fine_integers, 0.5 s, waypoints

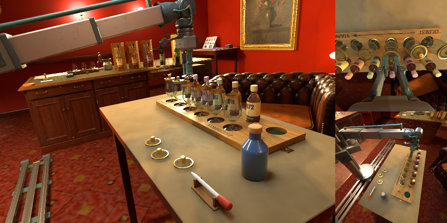R 569 -694 181, 0 0 -100, 80 60 0, 13. Base. Camera -310 -791 309, 93 21 -31, 19 -98 -9
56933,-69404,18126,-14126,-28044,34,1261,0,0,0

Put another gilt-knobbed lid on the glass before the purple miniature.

56929,-69396,17310,-14133,-28070,41,0,9,4,-1
